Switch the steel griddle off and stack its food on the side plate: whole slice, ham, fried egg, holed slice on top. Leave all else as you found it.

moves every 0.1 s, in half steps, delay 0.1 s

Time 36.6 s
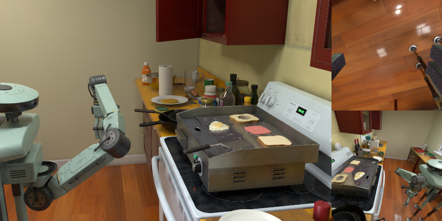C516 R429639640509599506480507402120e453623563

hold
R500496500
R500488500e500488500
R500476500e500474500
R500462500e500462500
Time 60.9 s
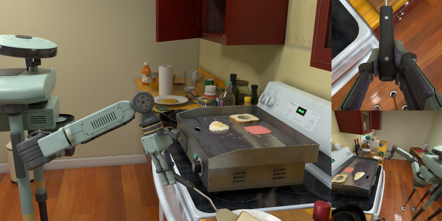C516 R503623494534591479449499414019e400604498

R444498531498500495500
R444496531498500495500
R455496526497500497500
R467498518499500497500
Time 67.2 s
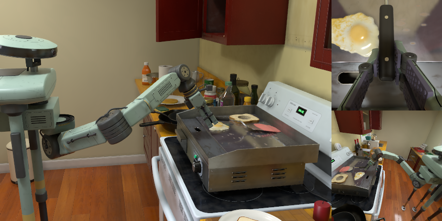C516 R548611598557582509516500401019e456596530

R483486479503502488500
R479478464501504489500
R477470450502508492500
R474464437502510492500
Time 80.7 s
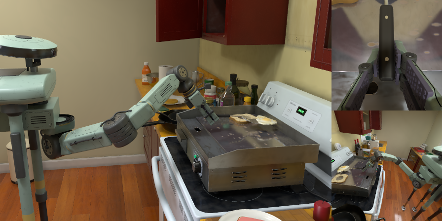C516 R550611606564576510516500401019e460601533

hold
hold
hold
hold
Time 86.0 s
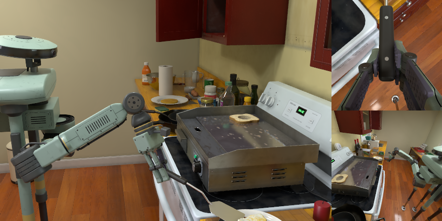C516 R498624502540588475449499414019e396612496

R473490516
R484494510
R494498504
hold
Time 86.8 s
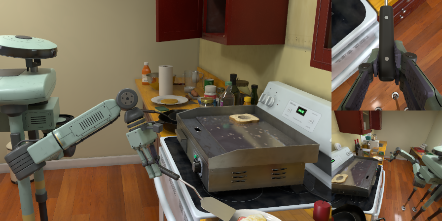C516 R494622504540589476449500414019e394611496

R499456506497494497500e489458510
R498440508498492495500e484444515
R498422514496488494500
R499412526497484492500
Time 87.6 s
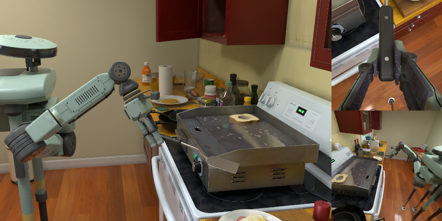C516 R495598520552584483470500405019e395598500

R516488604497476492500
R515492610500478496500e545492507
R514496614501482498500e559494510
R512500618501484498500
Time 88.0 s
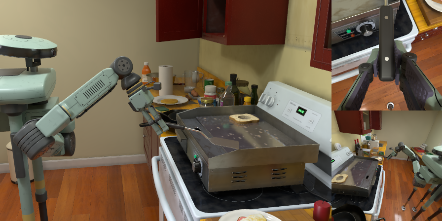C516 R499597542557582491485499401019e404596501

R510500617500486500500
R509500614500486500500e565480526
R511500615502486501500e577488529
R513502616502484501500e592500534
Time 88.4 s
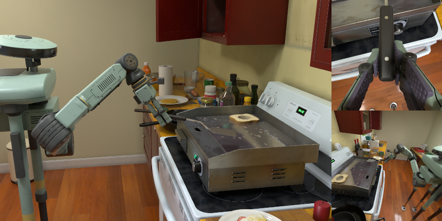C516 R501597565557582496495499400019e417592506

R515500617500484500500e589492541
R514500614501486498500
R515500615501486498500
R514500612502486501500e562474557
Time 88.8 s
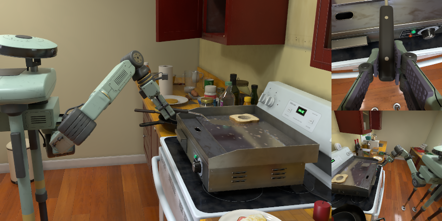C516 R504597589556583502505499400019e433587516

R515500615502486501500e582494566
R515504610500488500500e578498569
R513514605501490498500e577508568
R510522597501492498500e568516562
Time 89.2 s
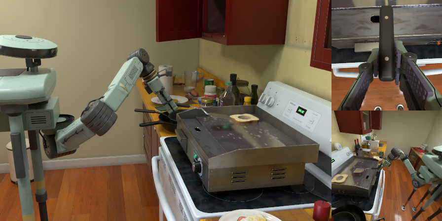C516 R508598612555583506513499401019e449586530

R507536585e555516552
R505540571501496498500
R500534553
R500524533
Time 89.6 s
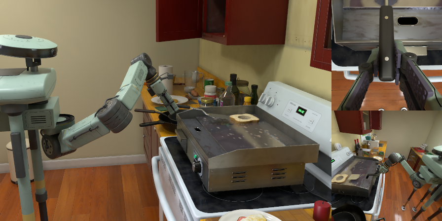C516 R509606627555583508516499401019e458588539

R500512513
R500504504
hold
hold
hold
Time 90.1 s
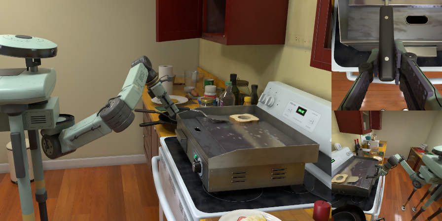C516 R509608629555583509516499401019e459588540

R508508502
R516516503
R531518505
R539512507
R547504508
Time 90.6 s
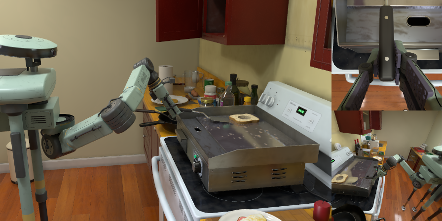C516 R513610630555583509516500401019e461590542

R549502507e525522522
R553500509e533534528
R552502511e527528528
R552500511
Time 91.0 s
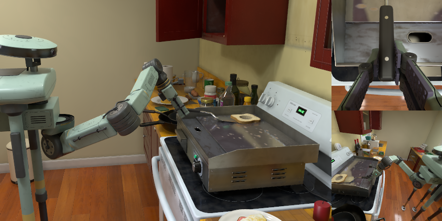C516 R524611632555583509516500401019e466594547

R550500510
R553500509
R553502509
R553500509
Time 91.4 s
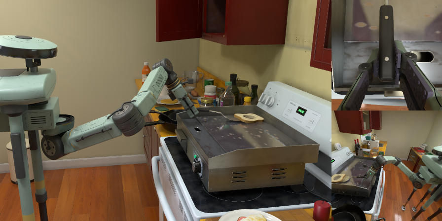C516 R534611634555583509516500401019e469595552

R551500508
R544500509
R534500507
R514496502502500496500
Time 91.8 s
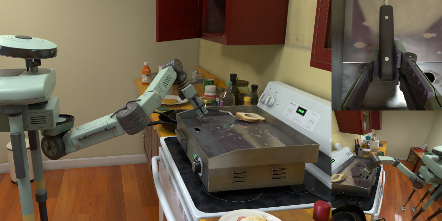C516 R544611635555583509516500401019e471596557

R496492498502500492500
R479488497504500486500
R473486496503500484500
R474488495502500486500
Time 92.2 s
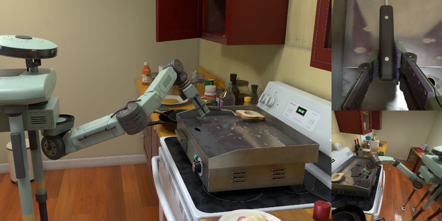C516 R543610635560579510516500401019e469595553

R480492495502500490500
hold
R496498500
hold
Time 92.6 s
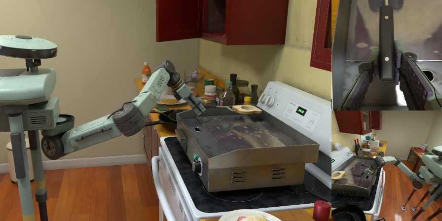C516 R540608634564576511516500401019e468595550

hold
R497496492499502497500
R493492481
R486488467501504498500
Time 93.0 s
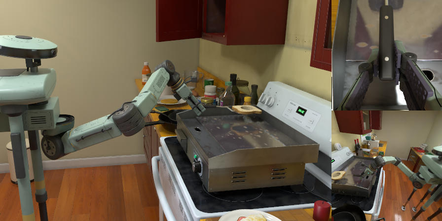C516 R539608634564576510515500401019e467595549

R481484456500508500500
R474480442500510500500
R471476429500510500500
R470476416500512500500
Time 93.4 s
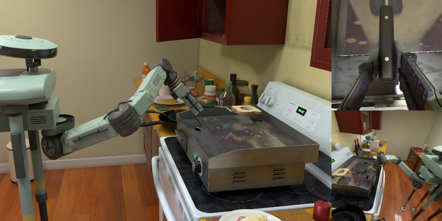C516 R535605624565576507510500401019e462593541

R474480404500514500500e463504441
R478486395500514500500
R482494386500514500500
R484498381500514500500
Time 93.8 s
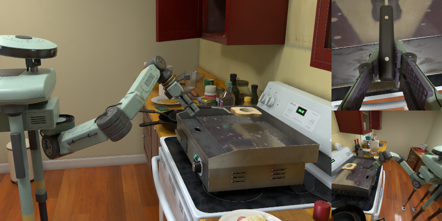C516 R529601604565576501501500400019e453595528

R487500380498514499500
R489500380498514499500
R490500379498514499500
R489498380501514498500e448526450
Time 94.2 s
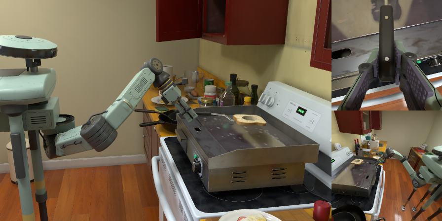C516 R526601580564577495492500400019e442599515

R491500381501514498500e447530452
R491500379499514497500e449526459
R492500382498514499500
R491498379498514499500
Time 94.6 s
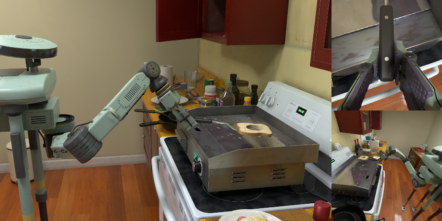C516 R524601555564576489483500402019e431605507

R491500379500514500500
R487506384500516500500
R486512388500516500500
R480520394500516500500
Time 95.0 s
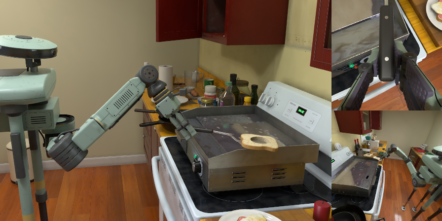C516 R522602531561577483472501404019e421608501

R478526400499516502500
R475534405501516503500
R474536409501518503500
R473538411501518503500e469530486
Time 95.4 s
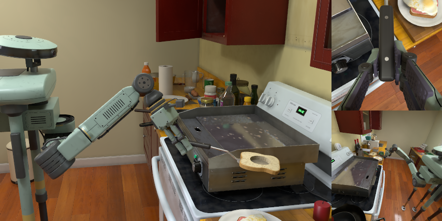C516 R517608510557579477462501408019e412614497

R476536414500516504500e470526488
R479538420502514505500e477520492
R484536435502512505500
R490534454503508508500
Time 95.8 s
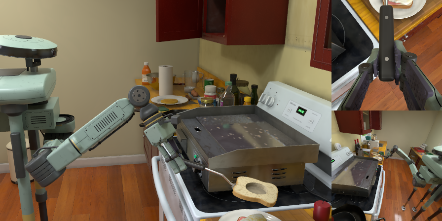C516 R512616493551581473452501412019e407618496

R497530472503506508500
R501522487503502508500
R503514495502500505500
R503506499
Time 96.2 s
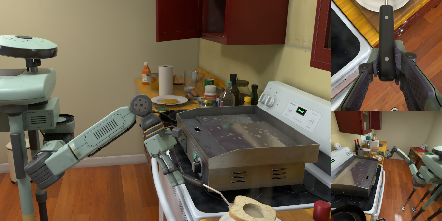C516 R511622488545585473449500414019e408619496

hold
hold
hold
R503496497501500503500
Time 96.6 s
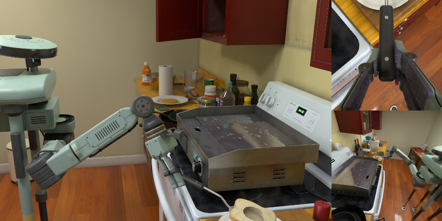C516 R512623488544586474449500414019e409619496

R507492494505500509500
R506484496508502512500
R500478500506502511500e521460512
R491474505505500509500e504450511
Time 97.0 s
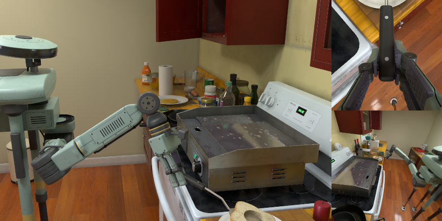C516 R513620487537590478448500414019e414613498

R485472509503500508500e491444511
R477476512502500505500e479452508
R474482514501500503500e474466504
R467490518e473490496
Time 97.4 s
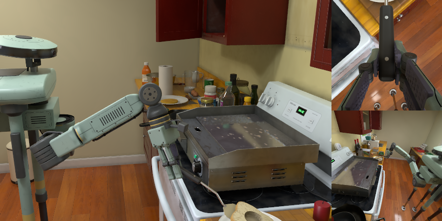C516 R509616489532593480449499414019e410604500

R461498522e467504491
R453508527498500495500e446506488
R444518531497500492500e421498490
R438520535496500489500e413500493
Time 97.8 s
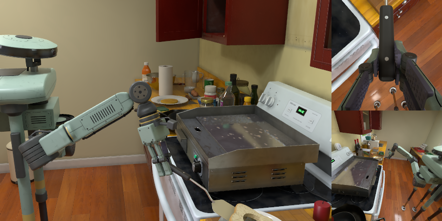C516 R499617495535591478448499414019e399604498

R438516535495500491500
R449510529497500492500
R461504522498500495500
R482500511
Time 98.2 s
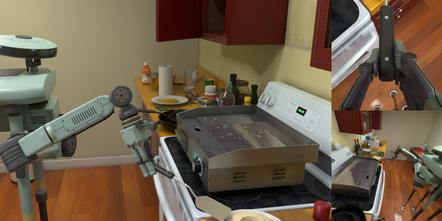C516 R489619501539589476448500414019e386606497

hold
R500500500
hold
R500498500
R499488502498498499500
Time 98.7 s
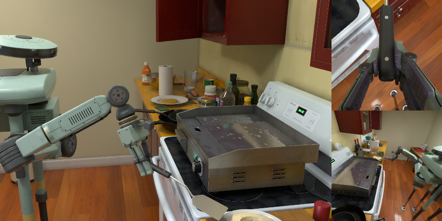C516 R488620501539589476448500414019e385606497

R498476504499496497500
R497458505497492497500
R498442508498490495500
R502428519496486494500
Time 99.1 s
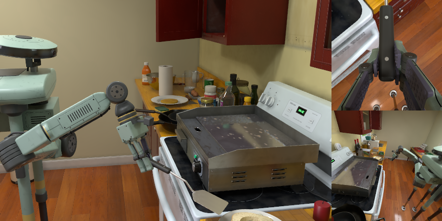C516 R487614502541588477452499412019e386603498

R507426532497484492500
R515440558495480491500
R523460579496478489500
R532476594496474489500
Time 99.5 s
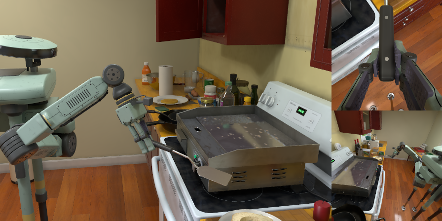C516 R490600511548586481463500407019e390598499

R536484589498474490500
R535494578500474491500
R529502557499474493500
R526512534501470494500
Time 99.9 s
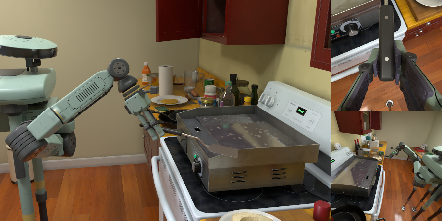C516 R497598528556582489480500402019e397599500

R528518520501466494500
R532524506502464492500
R536528503502462492500
R539530500501462494500
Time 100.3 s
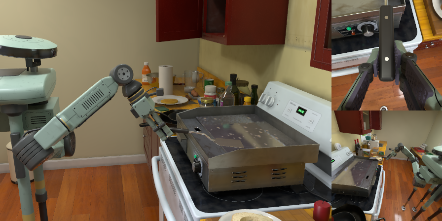C516 R503602532560580504505501400019e401608497

R547528502501464494500
R554528503501464494500
R557528504501464494500
R558526507501466494500
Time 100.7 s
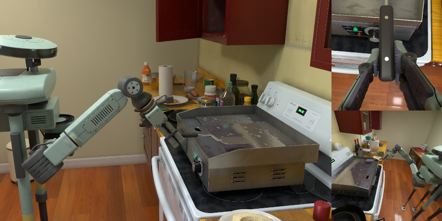C516 R513608532560578521532501405019e411617496

R556526508501472494500
R541532508501480494500
R524542505502486492500
R511546501503494493500
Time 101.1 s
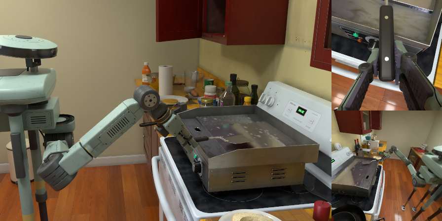C516 R523614533557576532549500413019e418624497

R503540499503498495500
R500524500502500496500
hold
hold
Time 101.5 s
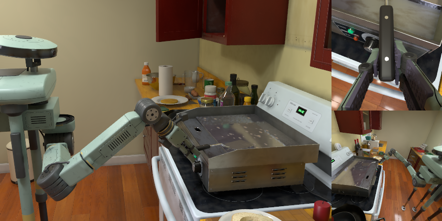C516 R524621534559573534551499414019e416630497

hold
R500500500502500501525
hold
hold
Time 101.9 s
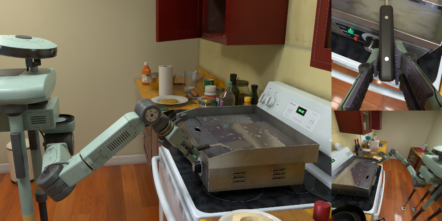C516 R524621533559573535551500414022e416629497

hold
hold
hold
hold
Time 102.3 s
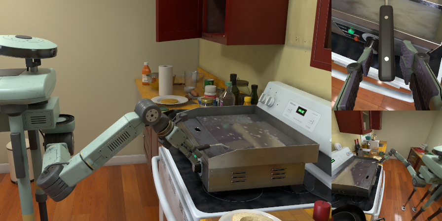C516 R524621533559573535551500414044e416630497

R494490495
R483478488
R469460481
R459448475499502502500
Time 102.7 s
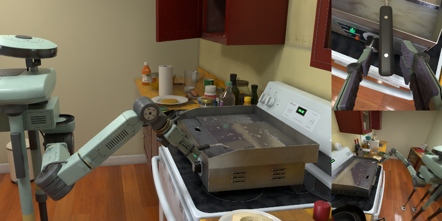C516 R520617531559573535551500414044e414628496

R453436472497508507500
R455432473494514513500
R461434475492518516500
R466440478492520516500
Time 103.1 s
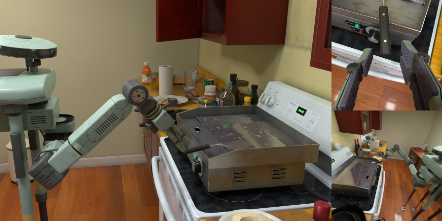C516 R511603526556578527543501410044e410615497

R474454484494516513500
R484470491496512509500
R494486495
R498494499
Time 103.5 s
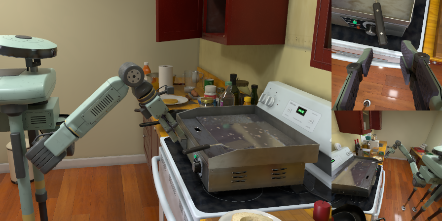C516 R507596524553583520535501406044e409606499

hold
hold
hold
hold
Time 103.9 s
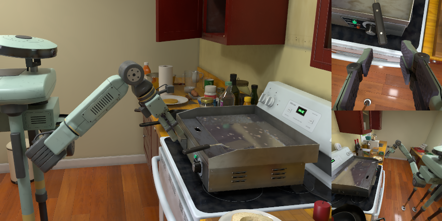C516 R507596524553583520535501406044e409606499

hold
hold
hold
hold
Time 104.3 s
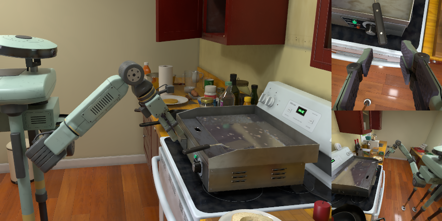C516 R507596524553583520535501406044e409606499

done
